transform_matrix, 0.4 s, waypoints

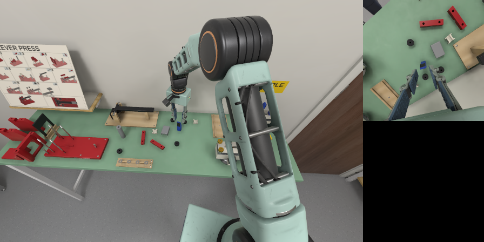R 492 317 107, -1 0 -100, 12 99 0, 36. Base. Camera -6 157 712, 61 18 -77, 29 -96 0
matrix: -0.993 0.116 -0.006 0.492 0.116 0.993 -0.003 0.317 0.005 -0.004 -1.000 0.107; gripper: 0.036
base: 0.000 0.000 0.000

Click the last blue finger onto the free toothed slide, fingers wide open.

matrix: -0.992 0.122 -0.006 0.492 0.122 0.992 -0.003 0.317 0.005 -0.004 -1.000 0.059
